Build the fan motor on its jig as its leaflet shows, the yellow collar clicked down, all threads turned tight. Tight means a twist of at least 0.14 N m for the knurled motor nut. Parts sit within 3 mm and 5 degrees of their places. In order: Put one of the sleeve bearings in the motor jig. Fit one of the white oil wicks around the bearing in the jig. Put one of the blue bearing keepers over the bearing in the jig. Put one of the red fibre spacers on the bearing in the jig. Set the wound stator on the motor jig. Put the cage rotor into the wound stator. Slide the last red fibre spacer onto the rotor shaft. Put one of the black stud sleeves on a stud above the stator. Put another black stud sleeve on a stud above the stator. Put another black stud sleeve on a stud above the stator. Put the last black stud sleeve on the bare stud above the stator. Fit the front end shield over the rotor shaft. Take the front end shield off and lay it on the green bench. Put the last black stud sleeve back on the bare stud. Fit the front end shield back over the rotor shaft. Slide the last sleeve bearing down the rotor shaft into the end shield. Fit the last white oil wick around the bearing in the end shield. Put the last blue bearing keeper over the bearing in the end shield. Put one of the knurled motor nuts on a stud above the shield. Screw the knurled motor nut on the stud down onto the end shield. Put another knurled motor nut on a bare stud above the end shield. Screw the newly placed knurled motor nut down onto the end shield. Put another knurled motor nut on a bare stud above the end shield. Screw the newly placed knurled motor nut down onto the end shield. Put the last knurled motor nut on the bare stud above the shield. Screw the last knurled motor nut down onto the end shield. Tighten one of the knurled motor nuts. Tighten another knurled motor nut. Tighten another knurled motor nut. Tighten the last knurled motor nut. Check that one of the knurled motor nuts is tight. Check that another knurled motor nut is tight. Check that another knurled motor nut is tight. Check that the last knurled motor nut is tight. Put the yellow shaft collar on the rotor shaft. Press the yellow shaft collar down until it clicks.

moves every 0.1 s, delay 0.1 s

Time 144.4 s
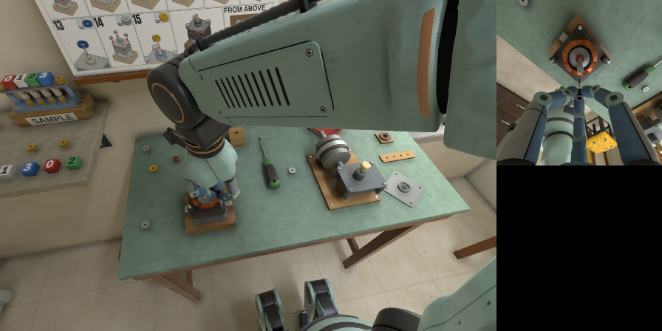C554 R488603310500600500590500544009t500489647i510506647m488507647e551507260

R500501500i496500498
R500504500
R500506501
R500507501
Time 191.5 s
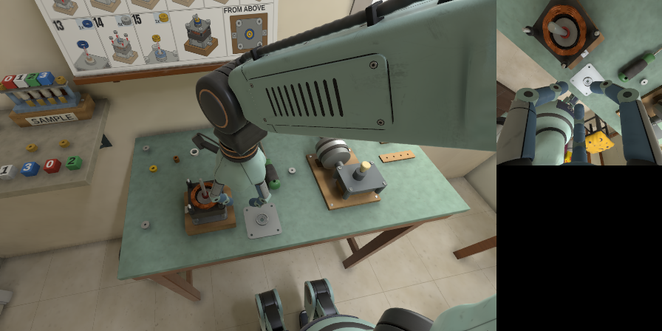C554 R505611310500600500588500548040t500472646i524514647m476514647e556506255

R523545500
R513536500500499499500
R505526500500499499500
R501513499
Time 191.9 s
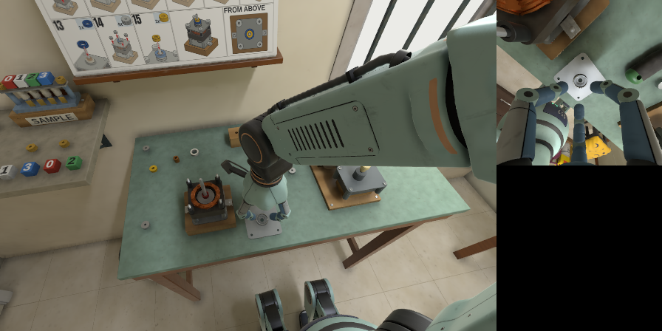C554 R513628310500600499586500551040t500472647i524514647m476514647e552507260

R500504500
R500500500
hold
R500501500
R500506500
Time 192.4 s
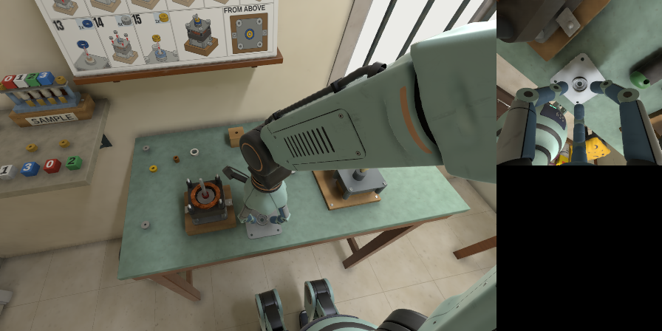C554 R513630310500600500586500551040t500472647i524514647m476514647e551507261

R500512500
R500514500
R500513500
R500510500
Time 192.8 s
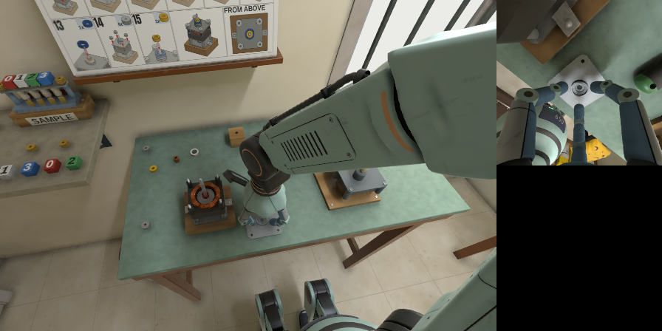C554 R513635310500600500586500551040t500472646i524514647m476514647e549508265

R500506500
R500503500
hold
hold
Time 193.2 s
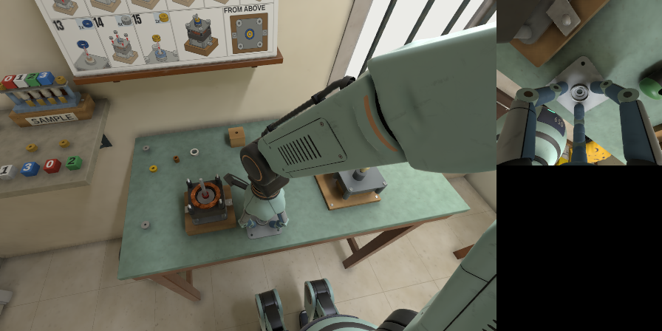C554 R513637311500600500586500551040t500472646i524514646m476514647e548509266

Rt500505500i496498500m505498500
hold
Rt500505500m505498500
Rt500505500i496498500m504497500
Rt500505500i496498500m504497500
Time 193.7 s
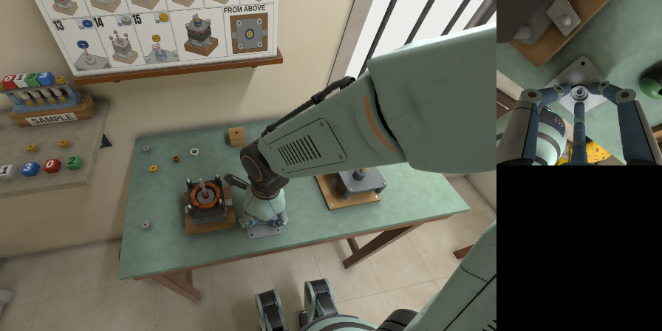C554 R513637310500600500586500551029t500478647i520512647m481511647e548509266

Rt500499500i499499500m500499500
Rt500504498i495497498m506496497
Rt500509496i489494495m511493494
R500500500t500513494i485491492m516491491
R500497500t500512495i486492493m515492493
R500493500m513492493
R499489500t500505498i492496496m508495496
